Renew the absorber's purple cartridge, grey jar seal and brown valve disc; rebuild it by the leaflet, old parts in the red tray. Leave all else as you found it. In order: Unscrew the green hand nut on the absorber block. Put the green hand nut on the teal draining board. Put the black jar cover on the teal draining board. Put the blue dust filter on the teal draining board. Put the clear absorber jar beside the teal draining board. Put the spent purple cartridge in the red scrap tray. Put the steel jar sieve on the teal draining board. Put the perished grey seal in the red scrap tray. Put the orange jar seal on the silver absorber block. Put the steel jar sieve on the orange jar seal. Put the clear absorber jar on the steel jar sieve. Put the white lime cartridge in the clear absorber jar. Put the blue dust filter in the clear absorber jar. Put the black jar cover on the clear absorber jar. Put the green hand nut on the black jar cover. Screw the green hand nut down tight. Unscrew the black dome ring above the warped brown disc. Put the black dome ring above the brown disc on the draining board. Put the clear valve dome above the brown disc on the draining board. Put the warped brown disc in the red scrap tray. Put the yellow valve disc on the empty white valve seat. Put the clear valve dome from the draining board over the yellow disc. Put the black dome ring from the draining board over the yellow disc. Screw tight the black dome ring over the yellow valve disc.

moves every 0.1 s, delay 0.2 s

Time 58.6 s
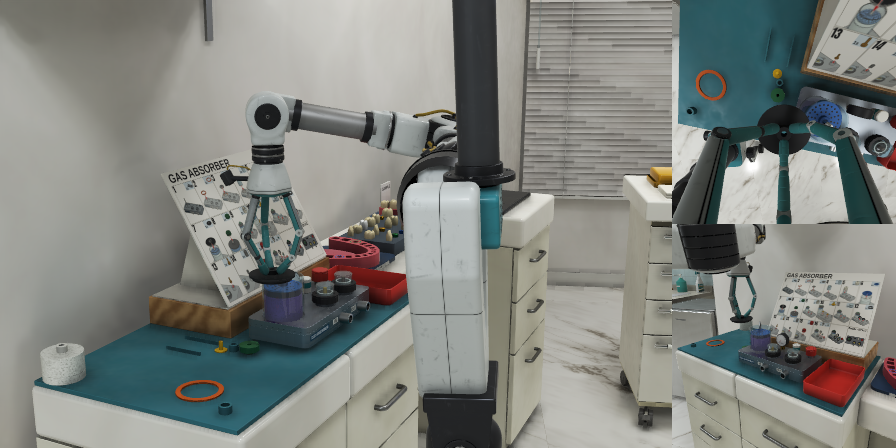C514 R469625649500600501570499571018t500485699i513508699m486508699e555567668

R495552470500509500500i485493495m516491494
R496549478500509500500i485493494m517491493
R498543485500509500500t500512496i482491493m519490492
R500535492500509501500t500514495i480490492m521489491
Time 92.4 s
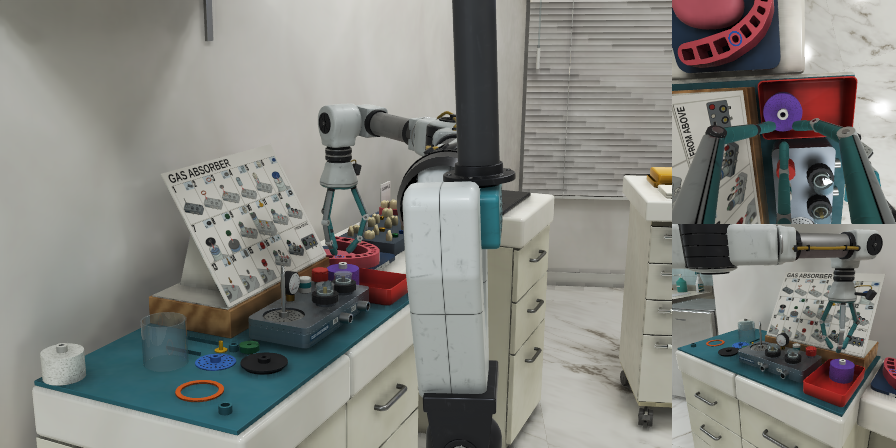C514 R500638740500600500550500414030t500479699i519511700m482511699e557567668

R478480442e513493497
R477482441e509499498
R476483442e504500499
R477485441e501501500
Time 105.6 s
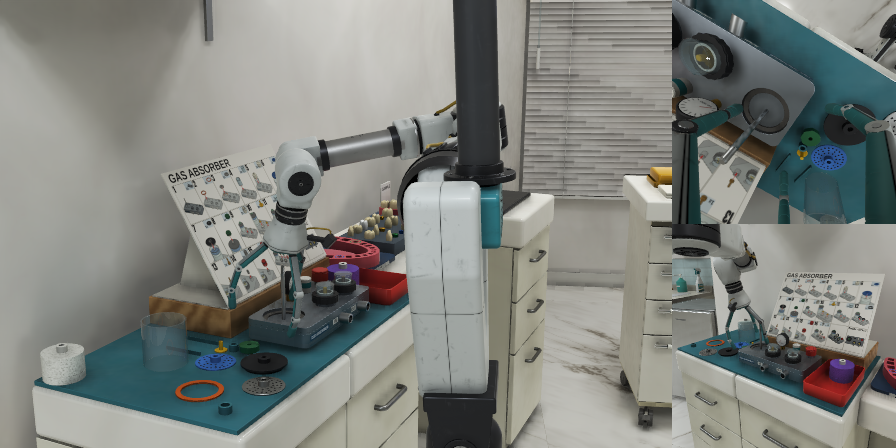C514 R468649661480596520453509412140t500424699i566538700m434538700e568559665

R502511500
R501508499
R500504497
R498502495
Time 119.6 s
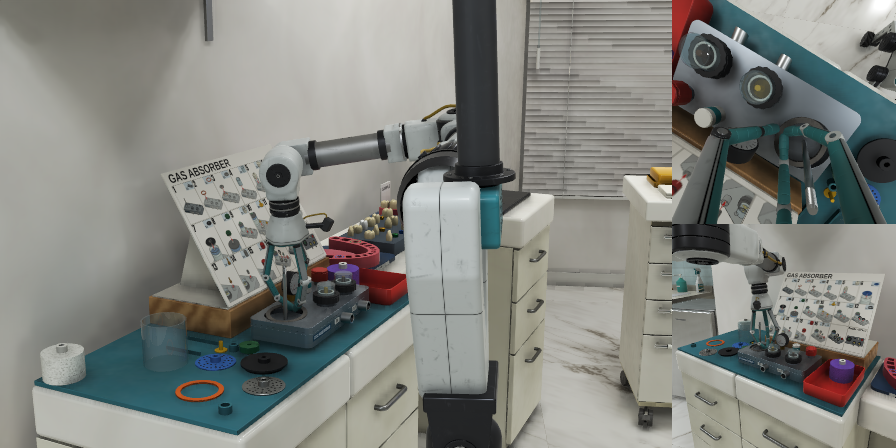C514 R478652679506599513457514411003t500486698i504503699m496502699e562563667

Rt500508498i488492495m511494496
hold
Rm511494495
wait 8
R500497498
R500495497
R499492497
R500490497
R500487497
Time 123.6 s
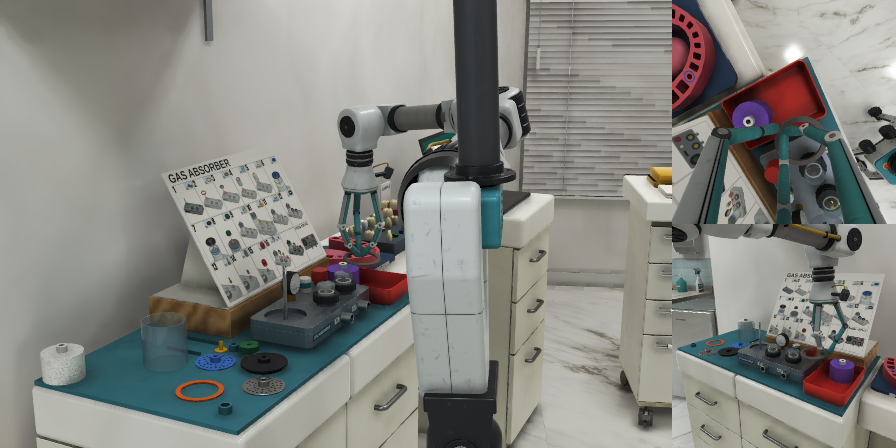C514 R514640732500600507513507401003t500486699i504503700m496502699e576554662

R511517513501486501500
R506509506
R503503502501495500500
hold
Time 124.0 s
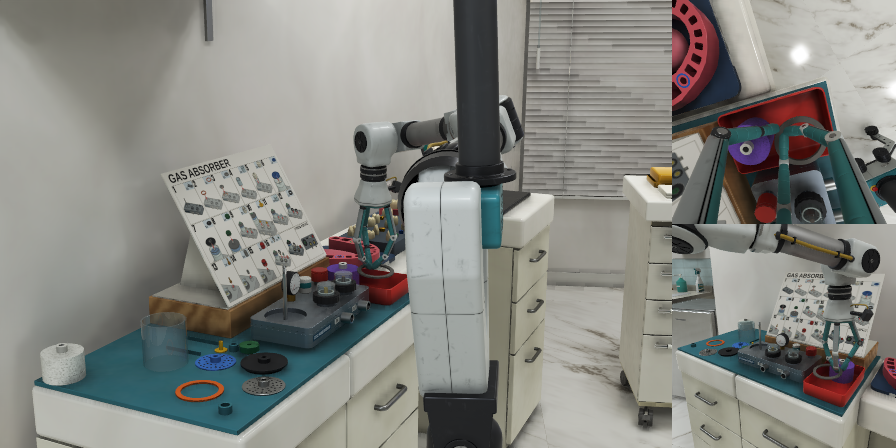C514 R520649741498600506531507405003t500486698i504503699m496502699e573558664

hold
hold
hold
hold
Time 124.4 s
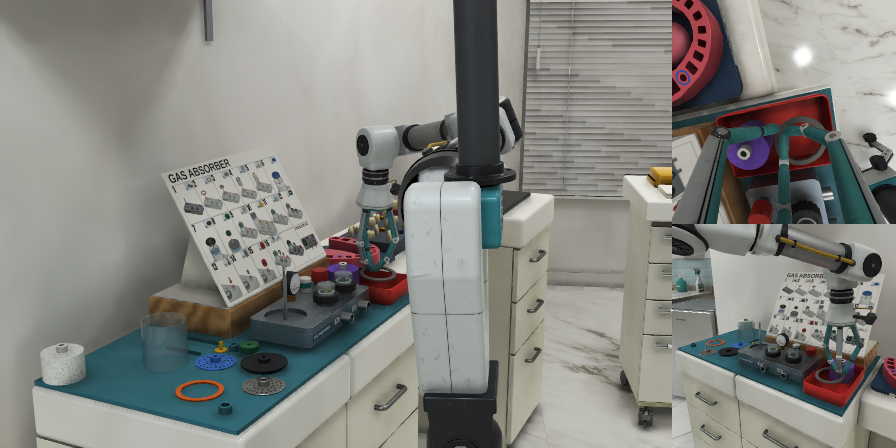C514 R520651742498600507535507407003t500486698i504503699m496502699e573559664

R502506498500501499500
R504514498499501498500
R503521499499501497500
R502522499499500497500
R501519498500500497500
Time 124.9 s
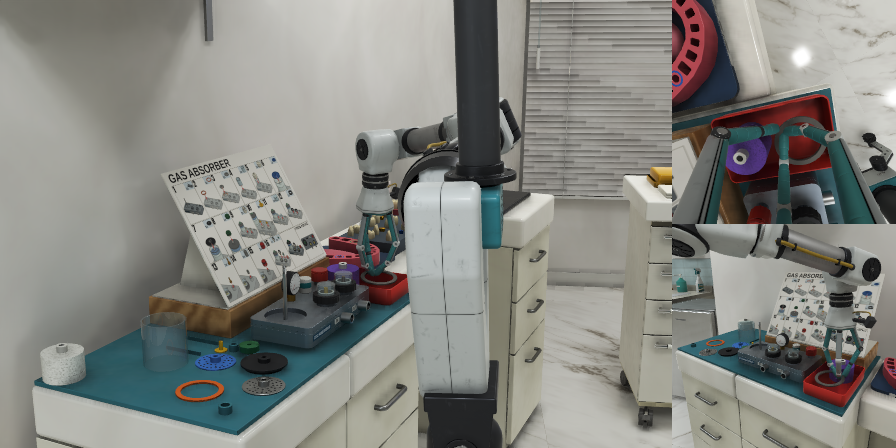C514 R521654742499600506534506406003t500486698i504503699m496502699e572559664

R501514498
R501507498
hold
hold
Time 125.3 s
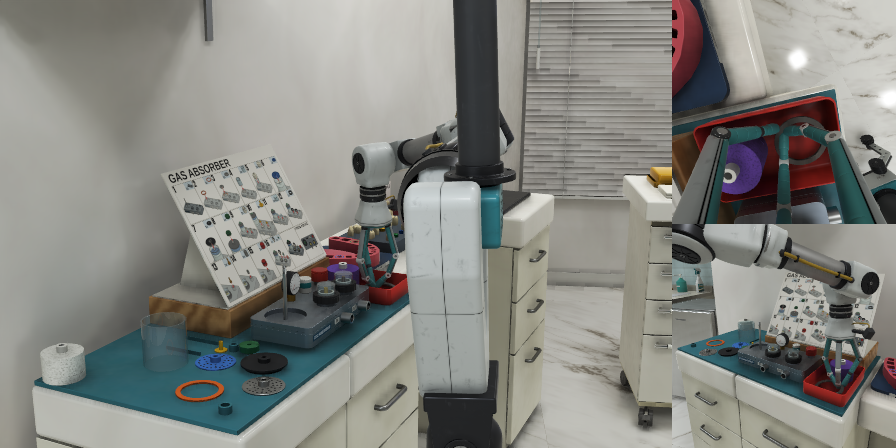C514 R521661742502600506534505406003t500486698i504503699m496502699e569562665

hold
Rt500507498i490494495m509495496
Rt500502500i499499498m501500498
Rt500497501i509505500m491505500
Rt500496501i512506501m488507501
Rt500496501i511506501
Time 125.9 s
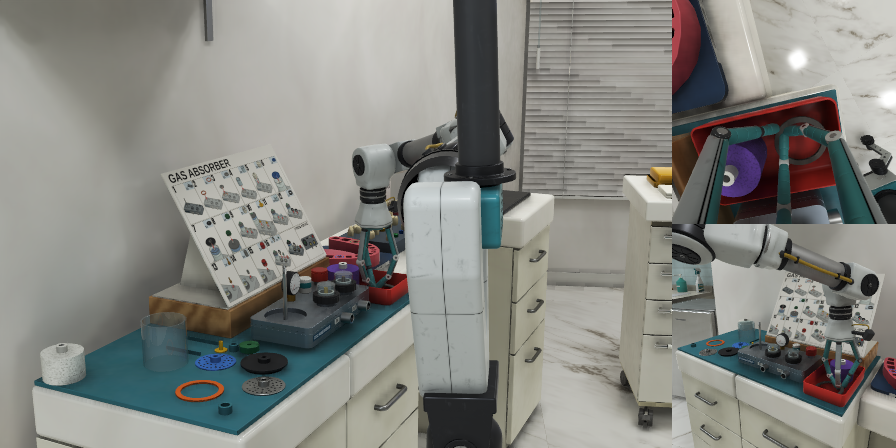C514 R521661742502600506534505406004t500485699i505503699m495503699e569562665

Rt500498500i506503500
Ri501501500
hold
hold
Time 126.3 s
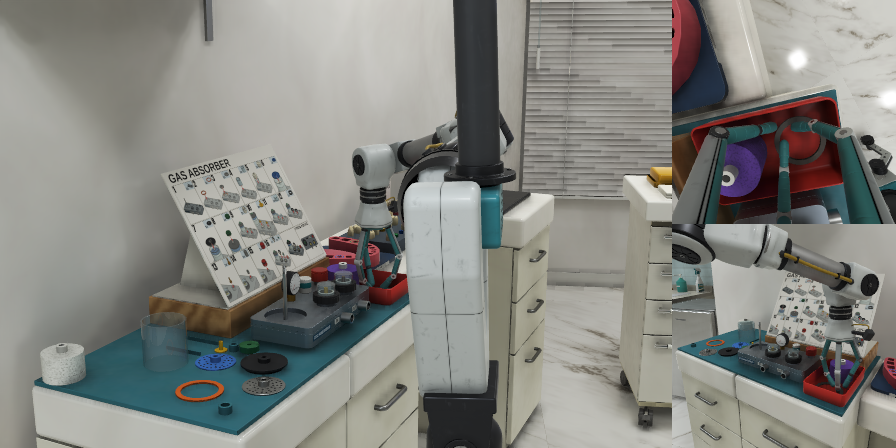C514 R521661742502600506534505406025t500481700i516510700m484510700e569562665

hold
R500491498
R500482497
R497468493500497500500e504500499
R493458487499495500500t500497500i503501500m498501500e507496497
R487451478499493500500m497502500e509494497
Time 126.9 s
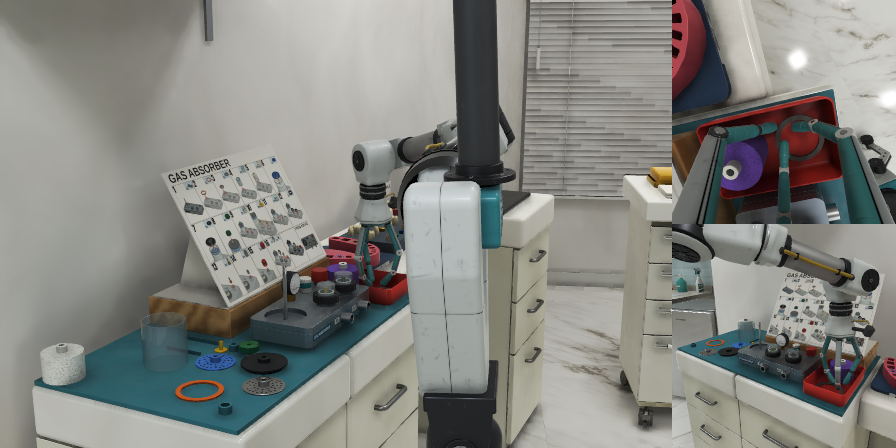C514 R521658742502600506534505406025t500481699i516510700m484510700e569561665

R482448471499493500500t500497500i503501500m497501500e509490496
R477451464499492500500
R474455459499492500500
R471462455499492500500
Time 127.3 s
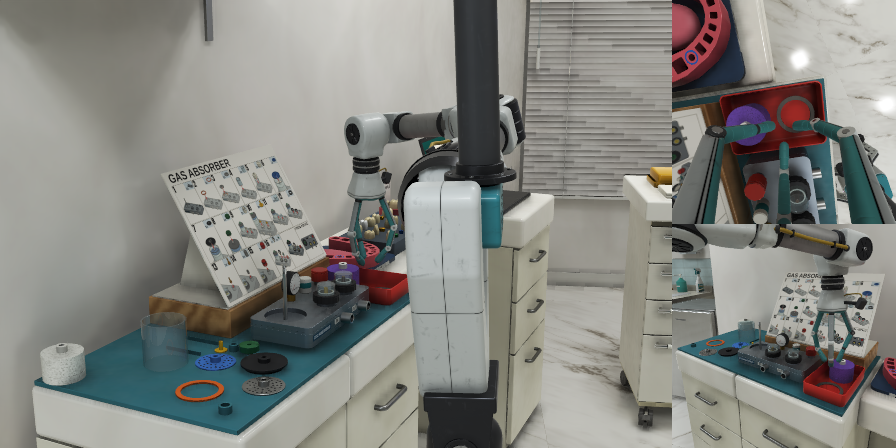C514 R516641734502600506542505409032t500478699i519511700m481511700e575557663

R469467452499493500500
R468472450498493499500
R467476449498493499500
R466481448498492500500e492506504
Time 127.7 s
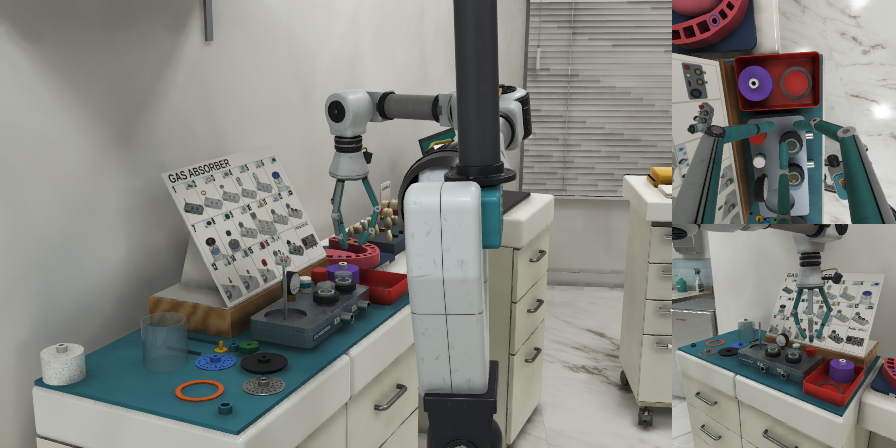C514 R506628718501600506551504414032t500477699i520511700m480511700e578553661

R466484447499492500500e491510505
R465487446499492500500
R464490445499493500500
R464494446498493500500
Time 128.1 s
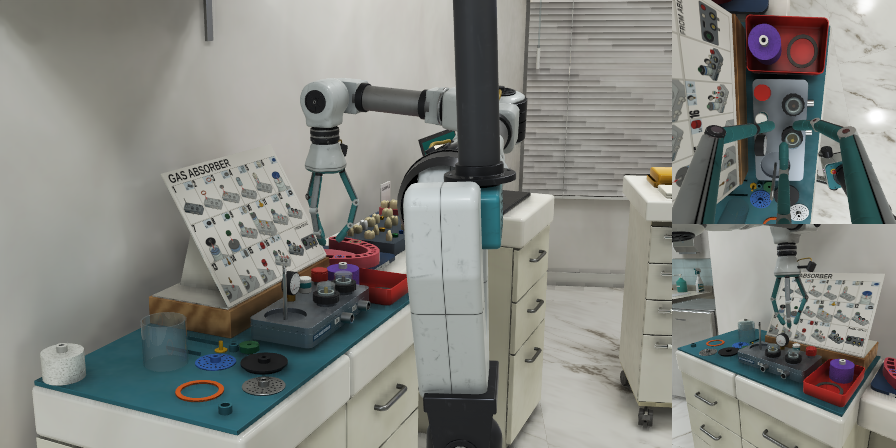C514 R493621699501600505559503419032t500477699i520511700m480511700e576554662

R465497445498493500500
R465499445498492500500
R465501445499492500500
R465504446499492500500
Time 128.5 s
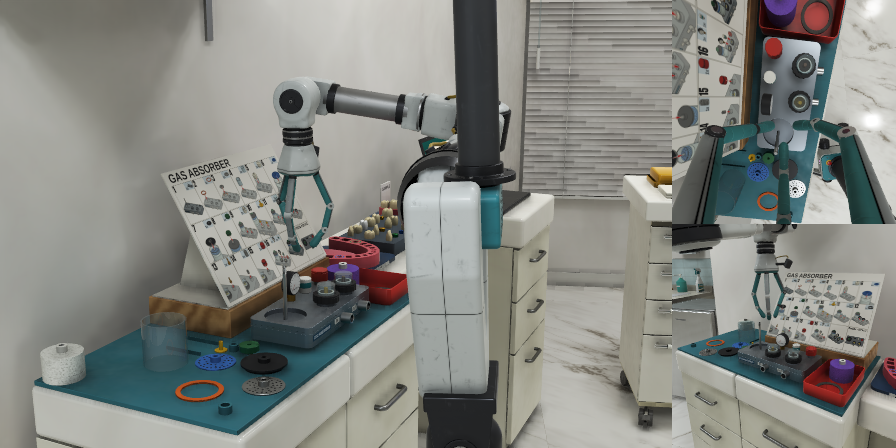C514 R481620680501600504566502425032t500477699i520511700m480511700e569558665

R465507446499493500500
R465510446499493501500
R465512446499493501500
R466515447499492500500
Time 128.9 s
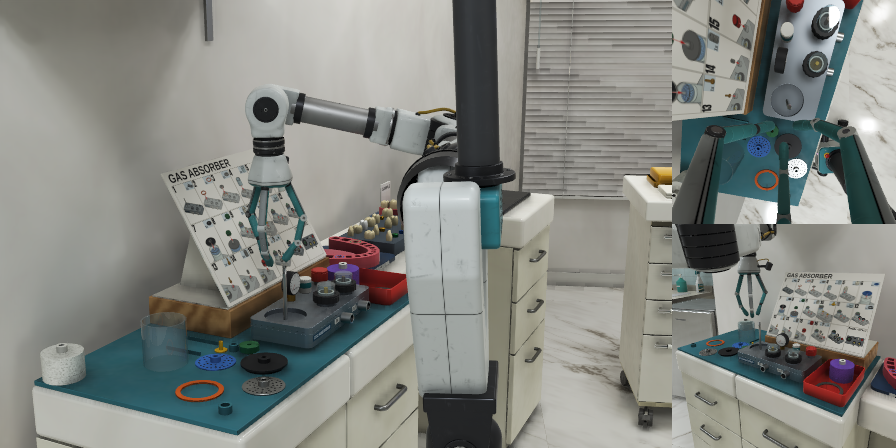C514 R468622660501600503573501431032t500477699i520511700m480511700e555567668

R466518448499492500500
R467521448499492500500e454523495
R468523449499493500500
R469526451499493501500
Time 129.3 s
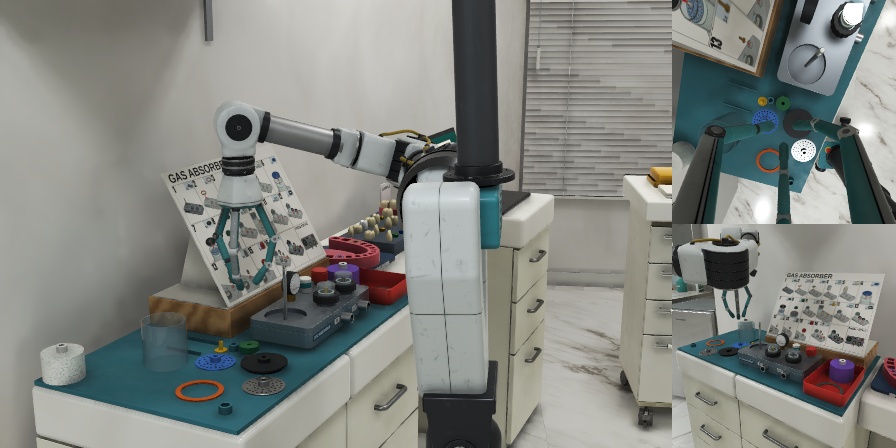C514 R455628641501600502579500439032t500477699i520511700m480511700e538577668

R470531452499493501500
R471534455500493501500
R474535459500492500500
R478533465499492501500
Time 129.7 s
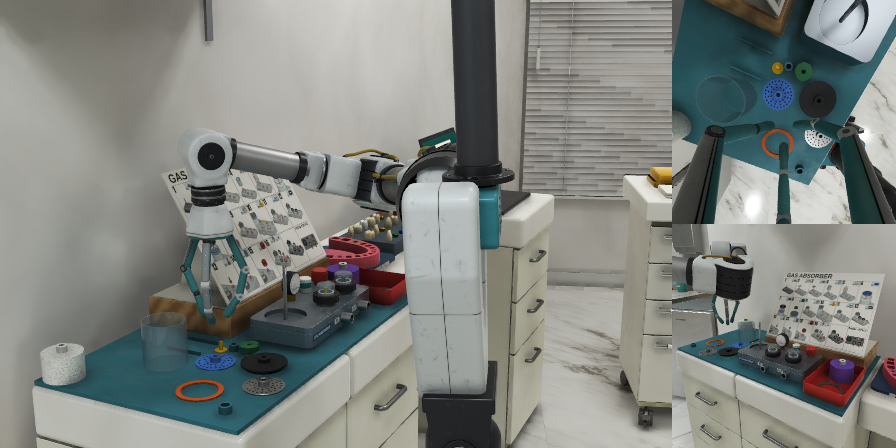C514 R444638624500600501584500446032t500477699i520511700m480511700e521586664

R483530472499492501500
R488524479499493501500
R492518485500493501500
R496510491
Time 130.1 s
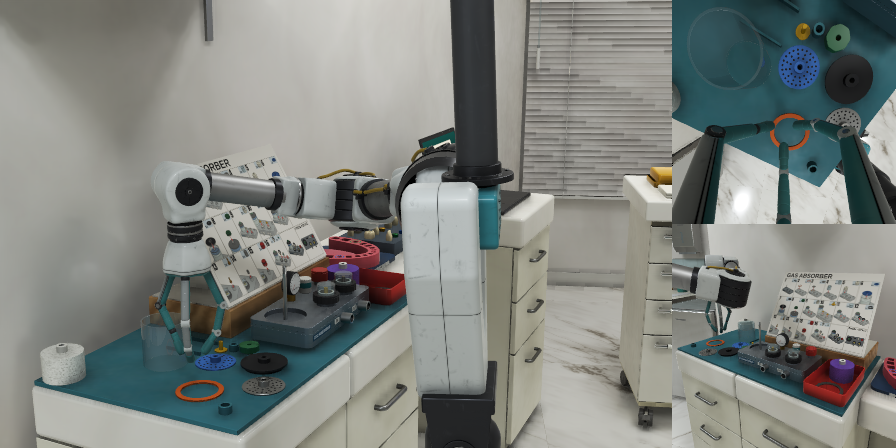C514 R436651612500600500589500455032t500477699i520511700m480511700e510594659

R499504496
hold
hold
hold
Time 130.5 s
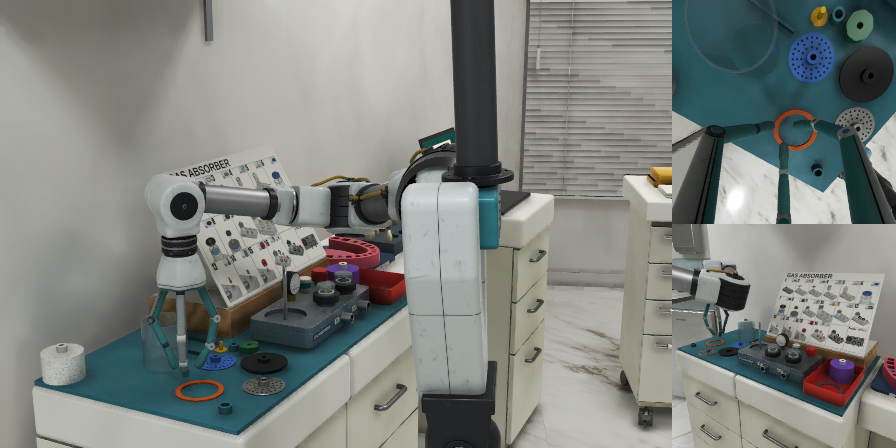C514 R434655609500600500591500459032t500477699i520511700m480511700e507596657

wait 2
R500507499
R499515499
R499520499
R499518499
R500513499
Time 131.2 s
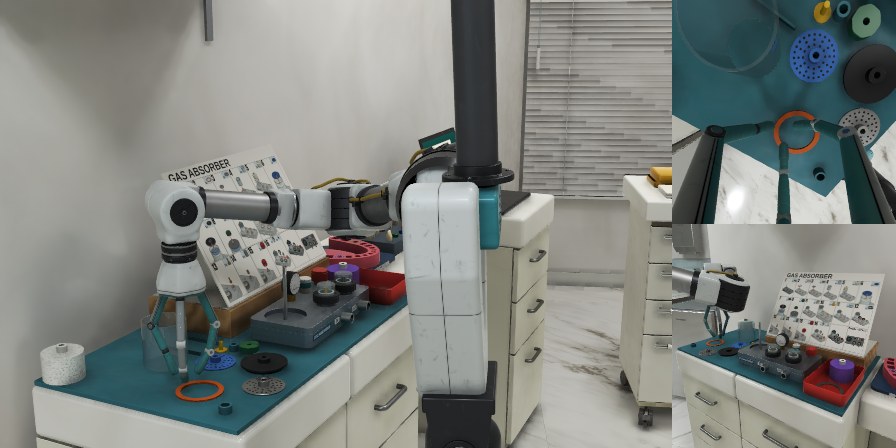C514 R434658609500600500591500459032t500477699i520511700m480511700e508597657

R500507499t500502500i497499500m503498500
R499503499t500505500i495497500m505497500
R498501500i495497500m505497500
R498500500t500505500i495497500m505497500
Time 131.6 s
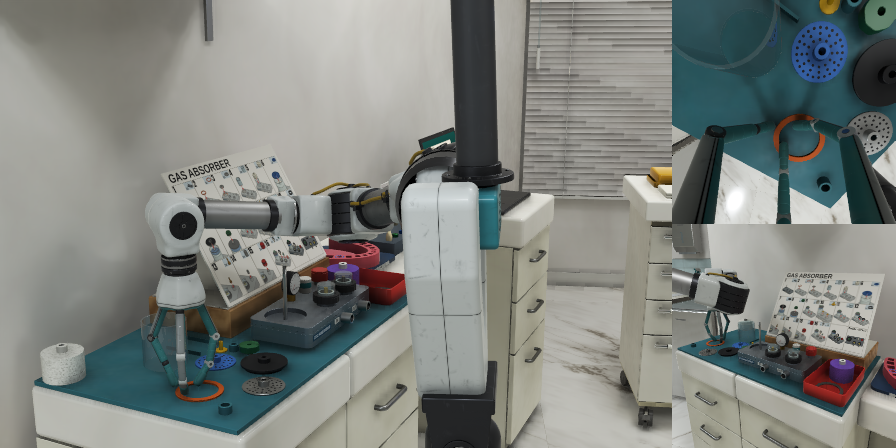C514 R434663609500600500591500459029t500479699i518510700m482510700e508599656

R499500500500500500500t500505500i495497500m505497500
Rt500505500i495497500m505497500
Rt500505500i495497500m505497500
Rt500505500i495497500m505497500
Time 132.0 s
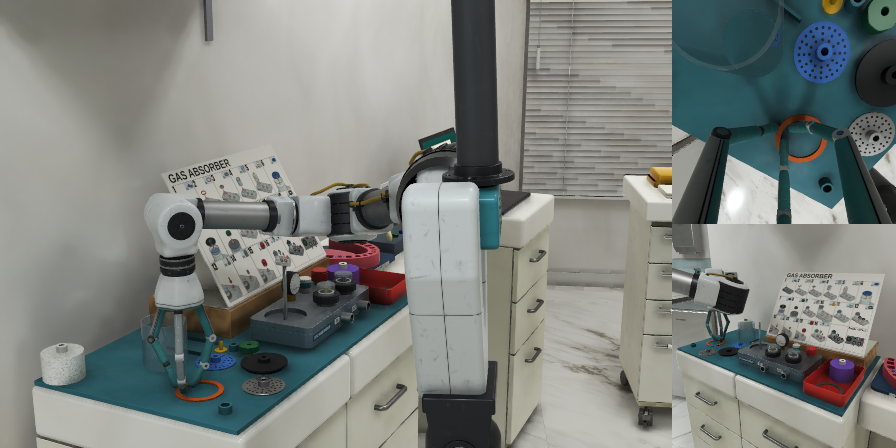C514 R433663609500600500591500459016t500486699i512507700m487508700e508599656

Rt500499500i495497500m505496500
Ri495497500m506496500
Ri495497499m506496499
Rm506497499
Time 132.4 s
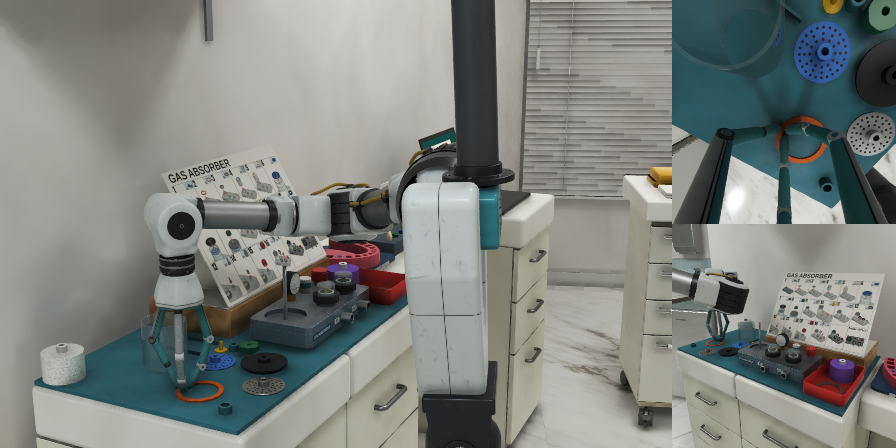C514 R433663609500600500591500459008t500487700i507504700m491506700e508599656

Rt500506498i493496497m506496497
Rt500510497i488493495m511494495
Rt500507498i490495496m508495496
Rt500506498i491495496m508496496
Rt500506498i489494495m510495495
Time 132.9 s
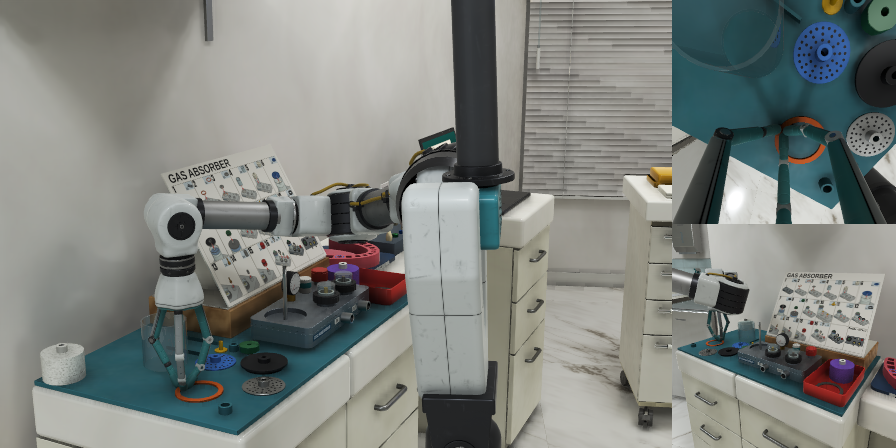C514 R433663609500600500591500459001t500489699i504502699m495502699e508599656

Rt500506498i488493494m511494495
R500499499t500507498i486492494m513493495
R500494499t500508497i485491493m514492494
R501487500t500509497i484491492m515492493
R504478505t500510496i483490491m517491492
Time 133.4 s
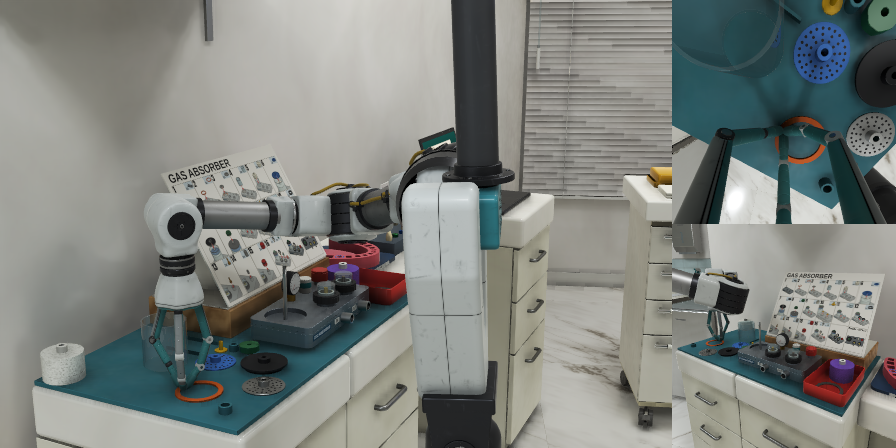C514 R433663609500600500591500459000t500492698i504502699m495502699e508599656

R510472513500500501500
R515467524i483490492
R520463533501500502500
R523461539
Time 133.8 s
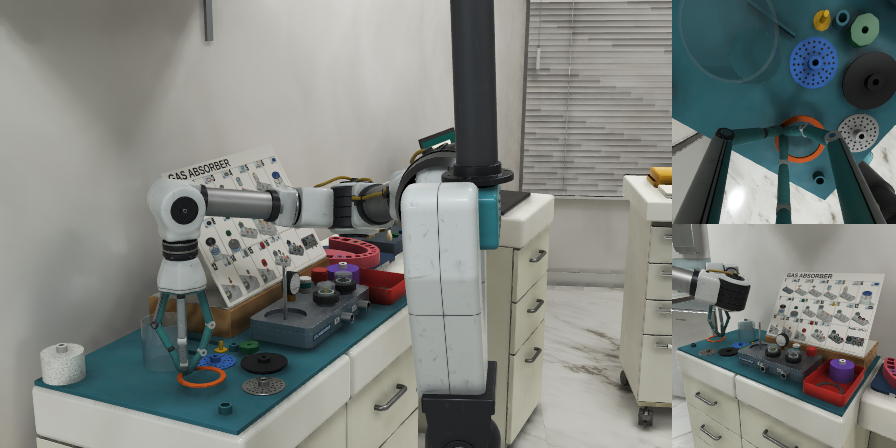C514 R435655612499600500591501459000t500491698i504502699m496502699e509597658

R525461542501500501500
R526462543501500501500
R526464544501500501500
R526466545501500502500
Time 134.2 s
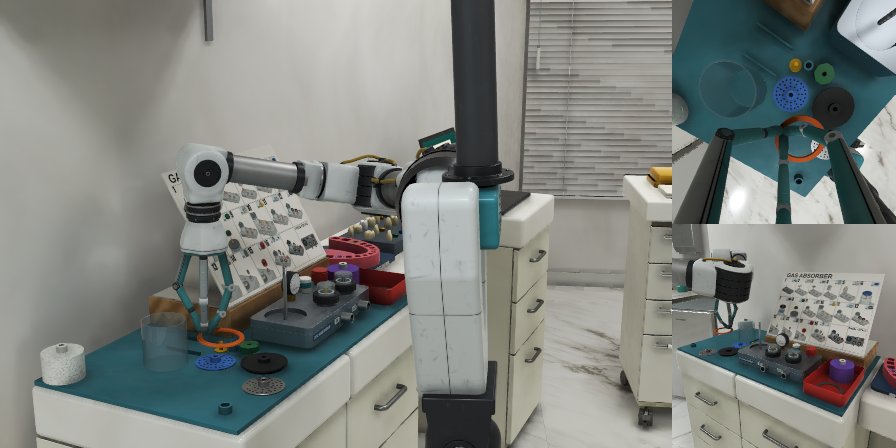C514 R442642627497600501591503459000t500492698i504502699m496502699e521588664

R527467546
R528469547501500501500
R528471548501500501500
R528475548501500501500
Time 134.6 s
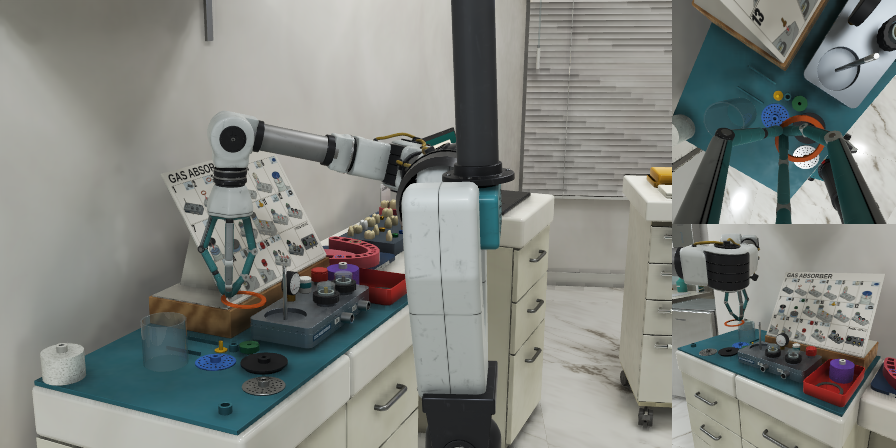C514 R451630644495600502591505459000t500492698i504502699m496502699e536578668

R527479547501500502500
R525485542
R522491537502500502500
R518497529
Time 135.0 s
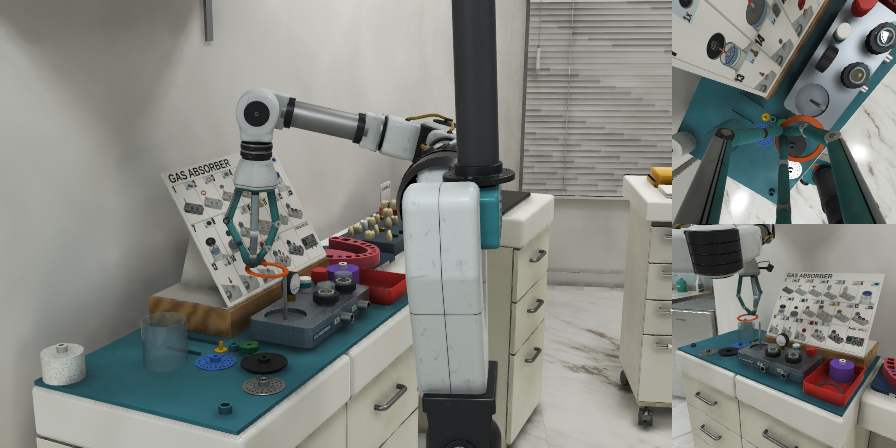C514 R461622662493600502591508459000t500492698i504502699m496502699e551570668

R513502522502500502500
R508510512
R504519504
R502531500
